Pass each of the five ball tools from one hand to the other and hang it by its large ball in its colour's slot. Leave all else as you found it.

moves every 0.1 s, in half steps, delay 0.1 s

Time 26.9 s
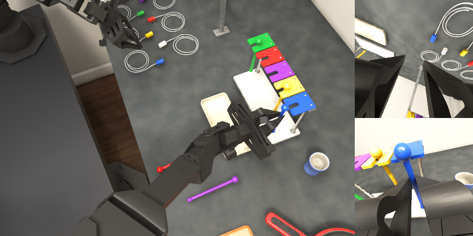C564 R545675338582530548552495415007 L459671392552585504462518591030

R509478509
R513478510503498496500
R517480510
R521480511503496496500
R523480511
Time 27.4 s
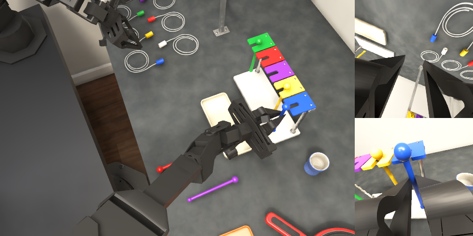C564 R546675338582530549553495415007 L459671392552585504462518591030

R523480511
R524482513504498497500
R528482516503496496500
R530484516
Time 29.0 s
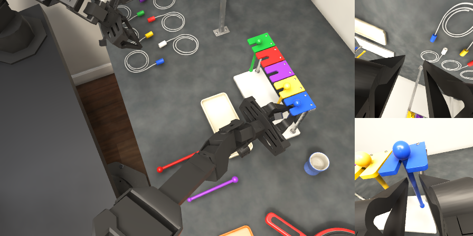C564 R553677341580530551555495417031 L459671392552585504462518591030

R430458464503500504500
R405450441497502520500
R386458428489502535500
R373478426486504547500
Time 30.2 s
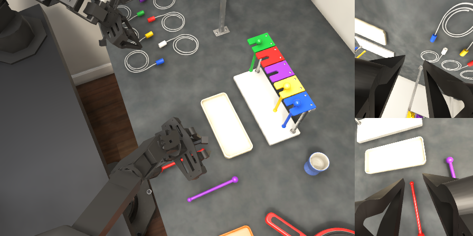C564 R495690322547583530549504413031 L459671392552585504462518591030

R459538521498502518500
hold
hold
hold
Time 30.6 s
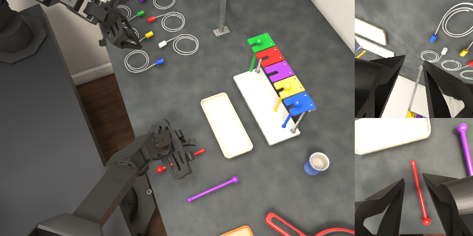C564 R489696322540587527548505412031 L459671392552585504462518591030

hold
R505516511
R507542509502498500500
R509558509
R511558506
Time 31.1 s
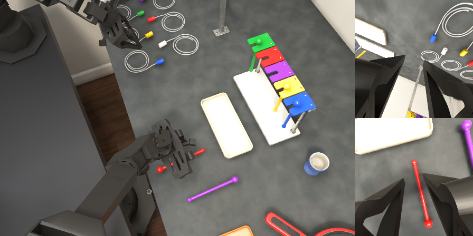C564 R489700324540587528548506413031 L459671392552585504462518591030

R511542506
R509528507502498500500
R507516509
R505508509
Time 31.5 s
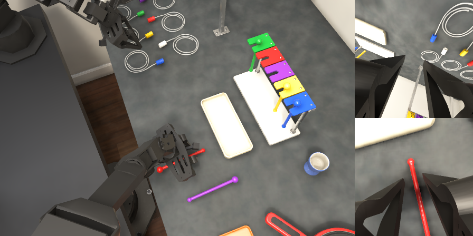C564 R491708324539588528549506413031 L459671392552585504462518591030

hold
hold
hold
hold
R505492509504500499469
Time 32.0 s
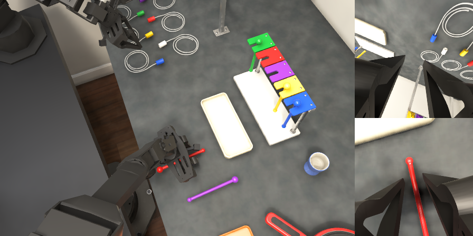C564 R491710324539588527549505413031 L459671392552585504462518591030

hold
hold
hold
R505470509504502499500
R506430513506502497500
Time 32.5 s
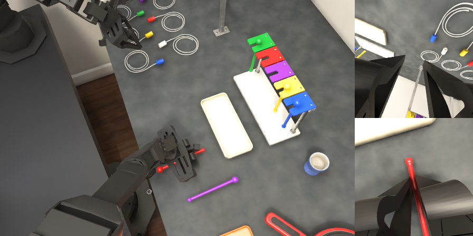C564 R491710324539588528549506413007 L459671392552585504462518591030

R495404536
R478392578508502497500
R454412619506502497500
R438438647506502499500
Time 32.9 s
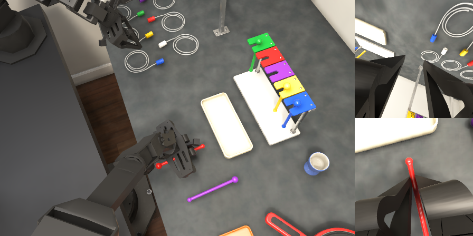C564 R490700329540588527548505412007 L459671392552585504462518591030

R433474654
R435496651504500499500
R448512630
R462524602506500499500
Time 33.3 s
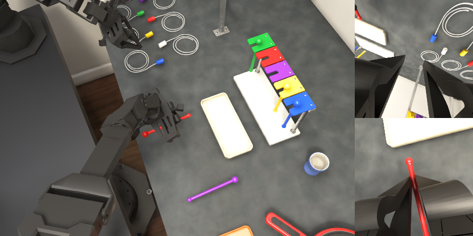C564 R480698351541587527548505412007 L459671392552585504462518591030

R477532568506500499500
R493532535504500499500
R500530516
R501526510
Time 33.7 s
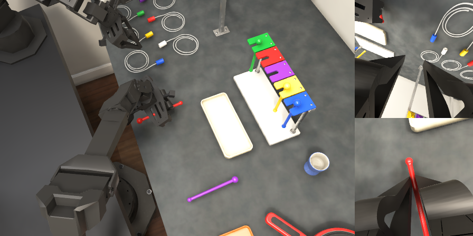C564 R476705360541587527548505412007 L459671392552585504462518591030

R501518508504498499500
R499510504
R499502504
hold
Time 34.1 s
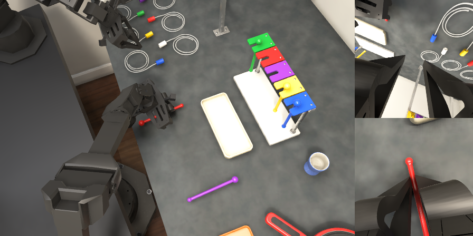C564 R476709361541587528548505412007 L459671392552585504462518591030

hold
R500496502500500500512
hold
hold
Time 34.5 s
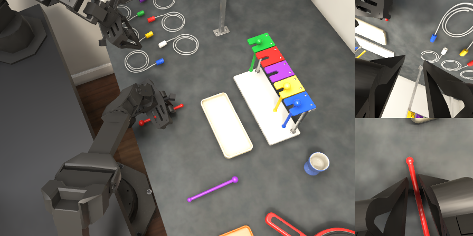C564 R475709361541587528549505413018 L459671392552585504462518591030

hold
R503468504504502501512
R506420513508502499500
R515388492510504499500
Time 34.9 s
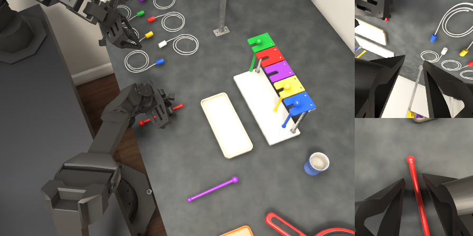C564 R475709360541587527549504413030 L459671392552585504462518591030

R524368455512504500500
R530372413512504502500
R533400375506502503500
R533420357504502503500
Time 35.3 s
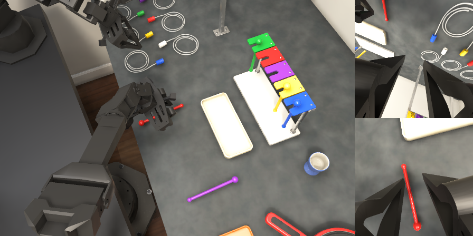C564 R479695349541587528547506412030 L459671392552585504462518591030

R532432351
R533442347504502501500
R537452346504500501500
R543464344504500501500
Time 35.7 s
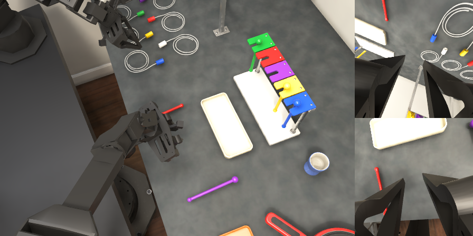C564 R484688324540588526546505412030 L459671392552585504462518591030

R543478344504502503500
R542498354
R539518374504502503500
R535538406502500502500
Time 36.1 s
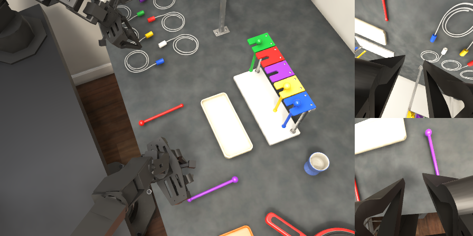C564 R491689301539589525546505411030 L459671392552585504462518591030

R526550443500500502500
R514544474500500502500
R505530493
R502514498
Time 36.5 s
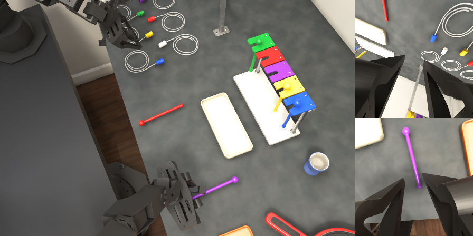C564 R494696293538589524545505411030 L459671392552585504462518591030

hold
hold
R504524503
R507548507500498500500
R507562509502498502500
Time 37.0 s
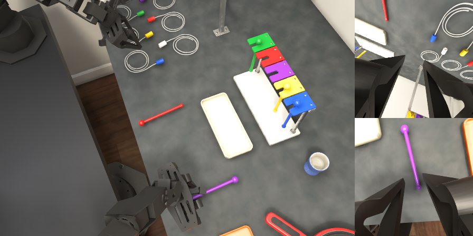C564 R494698293538589524545505411030 L459671392552585504462518591030

R505558509
R503544508
R503530508
R503518506
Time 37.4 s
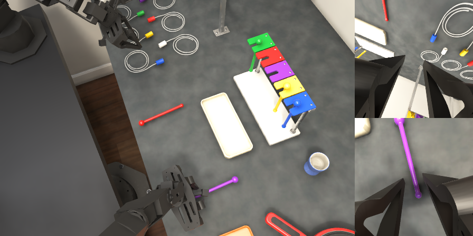C564 R495707295536590525545506411030 L459671392552585504462518591030

R503510506
hold
hold
hold
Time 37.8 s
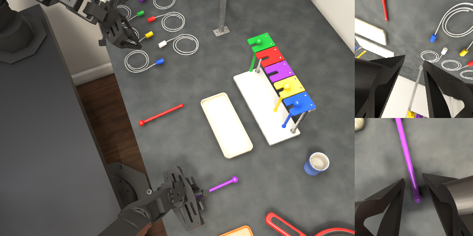C564 R495710295536590525546506412030 L459671392552585504462518591030

R503496504
R503496504502500500470
hold
hold
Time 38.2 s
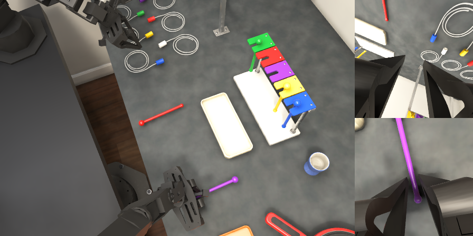C564 R495710295536590525547505412007 L459670392552585504462518591030

hold
R503490506
R509458511504502497500
R509424523507504495500
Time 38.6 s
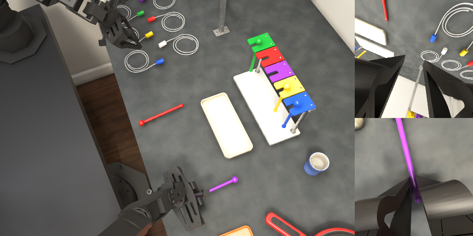C564 R495710294535590524547505412007 L459670392552585504462518591030

R490408557
R463412594507504495500
R437436625506502497500
R422452643
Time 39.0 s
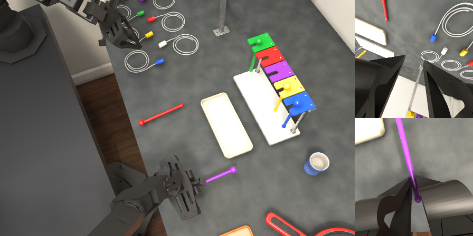C564 R491699304538589524545505411007 L459670392552585504462518591030

R420474647
R422486647504500499500
R425500641
R430512630
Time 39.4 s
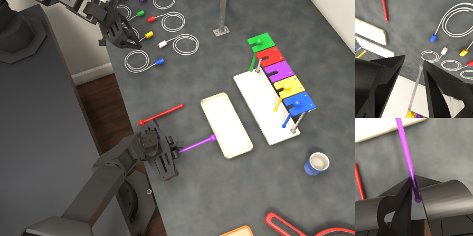C564 R478697326538589525545506411007 L459670392552585504462518591030

R446524604504500499500
R464530576506498499500
R482532542504498499500
R495532520
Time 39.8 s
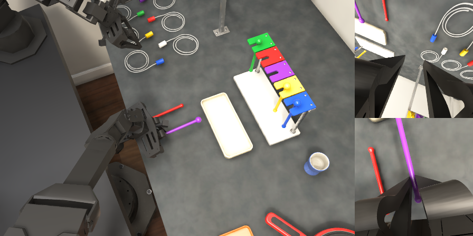C564 R471704338538589525545506411007 L459670392552585504462518591030

R499530508502498500500
R499528504
R500520500
hold
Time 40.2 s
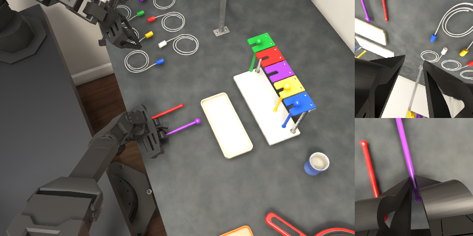C564 R470709339538589526546506411007 L459670392552585504462518591030

R502500500
hold
R502498500500500500512
hold
hold
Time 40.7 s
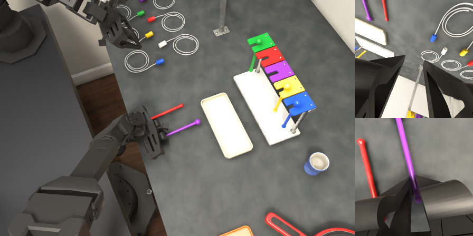C564 R470709339538589526546506412018 L459670392552585504462518591030

hold
R502492500502502500512 L503474492
R503456508506502499500 L504496470501500494500
R509418511508502497500 L504522438504500497500
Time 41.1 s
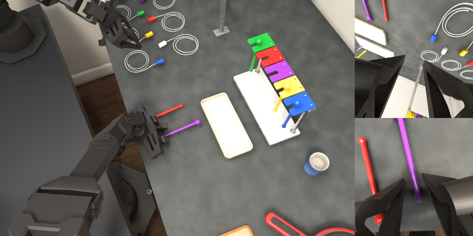C564 R470709339538589526547506412030 L459670392552585504462518591030

R520382499511502495500 L502544393508502499500
R536356485513498492500 L501552357512502500500
R557350463515496490500 L512546334514504498500
R576360442516496488500 L525538326512504498500
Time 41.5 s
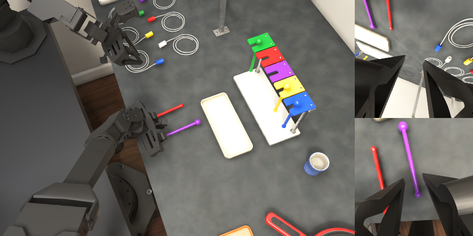C564 R472697337540587528548506412030 L459679377551586509460514591030

R586368431516496488500 L539536330510504497500
R586374429516496488500 L549538341506500497500
R580384432513496490500 L553542362504500497500
R568396441511498491500 L552544384503500496500
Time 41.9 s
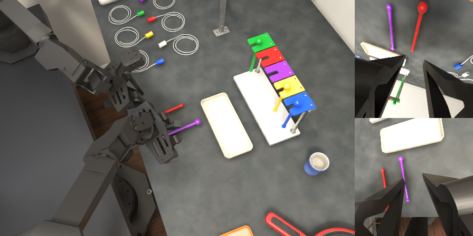C564 R486679326544583533551507414030 L464688350551585514462508592030

R553412453509500493500 L545540417
R537430467 L539532447500500498500
R521450479 L528514471
hold
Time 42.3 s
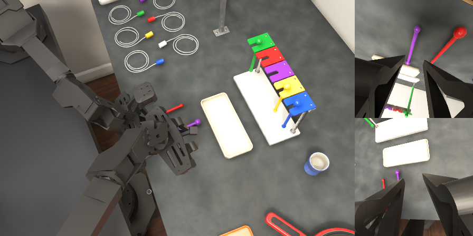C564 R494668319547581535552507415030 L470698338550585515463505593030

hold
hold
L511502495494500497500
L513524496494500499500
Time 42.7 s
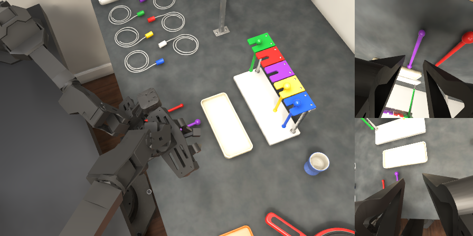C564 R495668318546581535552507415030 L471699337550585516462505593030

L517538496494500501500
L516540500
L518524500
L516510498494500497500
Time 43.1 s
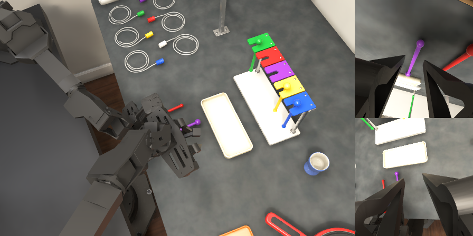C564 R495668318546581535552507415030 L472708337548586515462505593030

L515498496
L513490496
L513486496
hold
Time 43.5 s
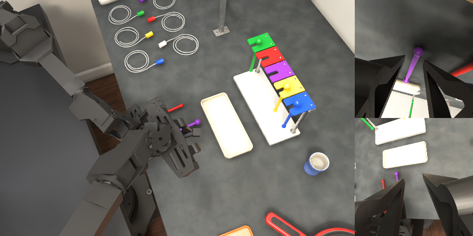C564 R495668318546581535552507415030 L472711337547587515463505593030

hold
hold
L511480495495498495469
hold
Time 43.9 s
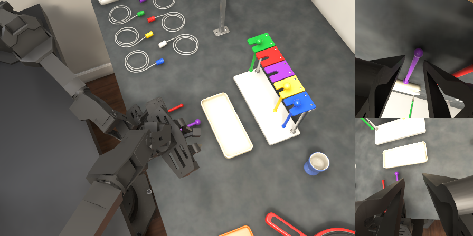C564 R495668318546581535552507415030 L472711337547587515463505593021

hold
L511480495497500496500
R500478502506500499500 L511470495
R492484517509504511500 L511426491495500493500
R481494534510506528500 L509378493493502491500
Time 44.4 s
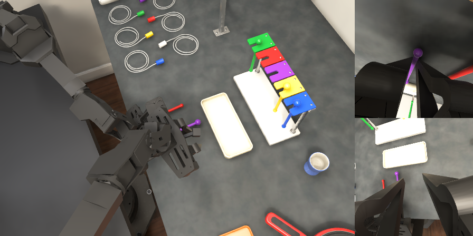C564 R495668318546581535552508415030 L473711337548587514462506592006

R471496553514512546500 L501360510494508487500
R461502563516516561500 L490352529494514483500
R446502584521518571500 L477374553497522479500
R434504602522518576500 L466404572501530478500
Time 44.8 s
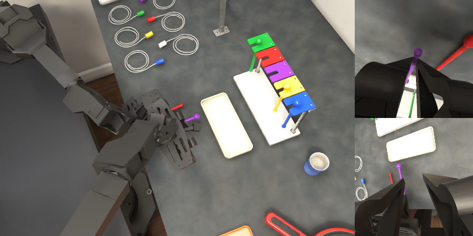C564 R490670325527589538543524413030 L471699340550586512467506594006

R428508614521516569500 L460416573503540476500
R431512612518514559500 L459418563505546474500
R445512592515510542500 L464420540505544474500
R460510571512506530500 L471424518503536478500
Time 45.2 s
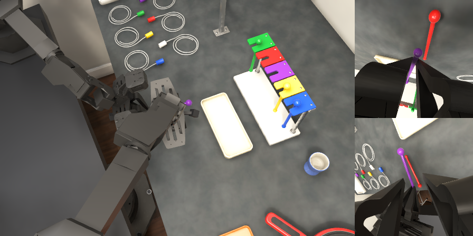C564 R479674340498590544522543413030 L464692351559580505487504599006

R478500545 L483436504500524484500
hold
L499456494
R500482514
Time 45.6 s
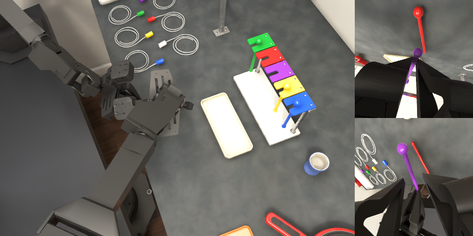C564 R475677346490588546516547413030 L460688353564577499500501600006

R500484514
R499500526
R497516538506498501500
R494526546
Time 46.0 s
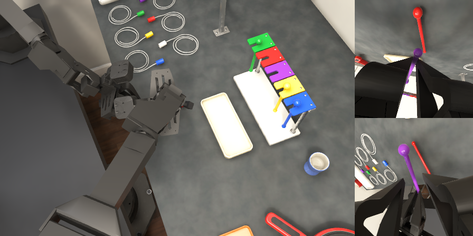C564 R475679348490588546516547413030 L460688353564577499500501600006

R492526543506496501500
R495512536
R497498526506498499470
hold
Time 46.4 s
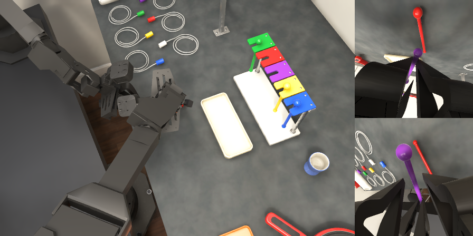C564 R474685352488588546517547414015 L460688353564577499500501600006

hold
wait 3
L503458490495504493515
hold
hold
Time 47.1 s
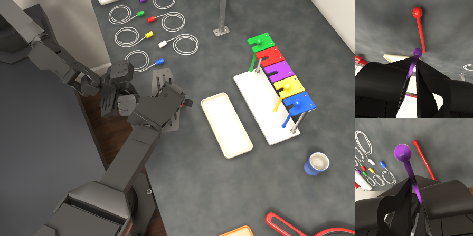C564 R474685352488588546517547414007 L460688353564577499500501600021

hold
L500450498493500493508
L493434507493494495500
R519484509505500491500 L504438529492486501500
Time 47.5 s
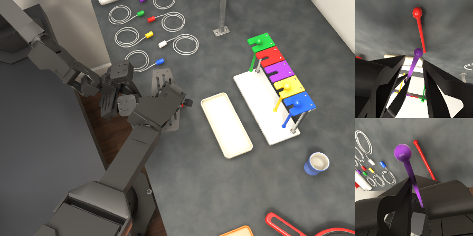C564 R474685352488588546517547414007 L460687353564577499500501600029

R552490505505502476500 L534462559491474509500
R597488501506502456500 L567492572490462515500
R642480497506504438500 L598516566486452516500
R668472496506504426500 L594544535487450518500
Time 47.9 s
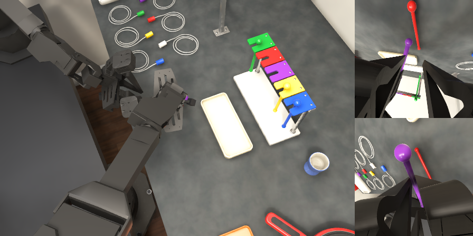C564 R482685352500588547523545414007 L464685361558581504487504599029

R676464497507504418500 L572552487488456517500
R665456504507502414500 L546546456490466513500
R647446514506500412500 L527534449493478509500
R626444521504498412500 L516516458495486505500
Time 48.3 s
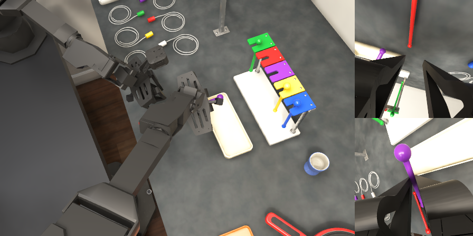C564 R508682351538580547537534413007 L475696362547587513463506593029

R609444531502496409500
R593442541502494409500 L508488487496496497500
R578442551502494411500 L507482493
R562444553500494421500
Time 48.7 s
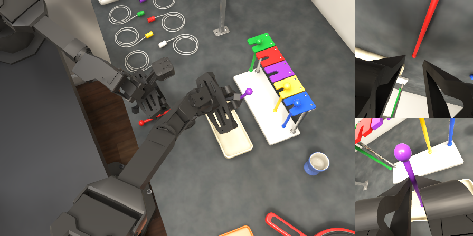C564 R526678353570555546546516412007 L476699358544589515459505591029

R548450547501494434500
R539456540502494452500
R534466529
R530472520502496484500
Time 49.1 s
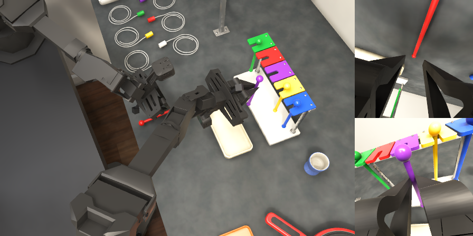C564 R533674359582531548551499414007 L476699358544589515458505591029

R523474511503498492500
hold
hold
hold
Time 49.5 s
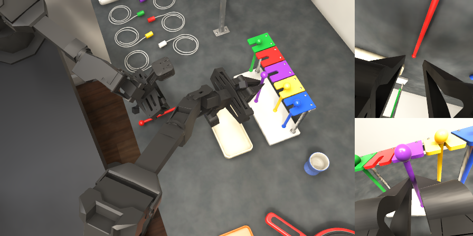C564 R536674360583528549551497414007 L476699358544589515458505591029

R509476509 L516504498
R517476512 L526526503497502494500
R522476513504498499500 L531540506
R525476511 L531534508497500492500
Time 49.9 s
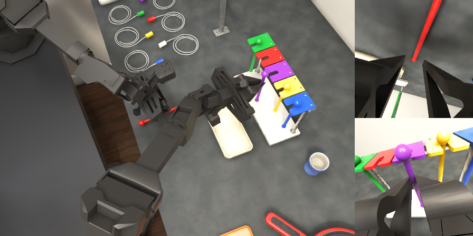C564 R537674361582528549552497415007 L477704358544588514459506591029

R527476512504498499500 L525522507
R524478513 L522510501
R526478516504496497500 L516500498
R530478518 L514494498
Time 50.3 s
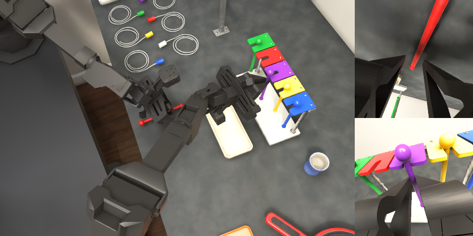C564 R540674363582529550553497415007 L479710360545588515459506591029

R530480516504496497500
R526484516504496497500
R517484512
hold
